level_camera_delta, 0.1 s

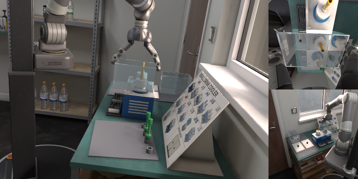R 38 253 1169, 0 100 1, 100 0 -6, 152, tips 0 -108 165, 30 104 170, 0 105 169, -30 104 169. Base. Camera 507, 3 31 95, 99 -11 0

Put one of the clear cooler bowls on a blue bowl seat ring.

R499497502500500500500t500525513i500486507m500492504r500485507 B500500500
